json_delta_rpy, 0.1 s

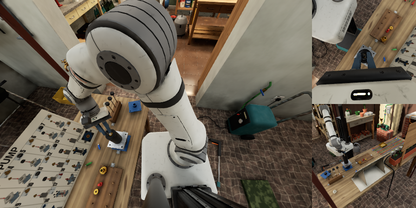R 159 387 270, -41 -20 -89, -45 89 0, 17. Base. Camera -8 146 788, 52 -3 -85, -5 -100 0

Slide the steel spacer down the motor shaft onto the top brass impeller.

{"arm": {"position": {"x": 0.1, "y": 0.0, "z": -4.6}, "grip": 0.12}}
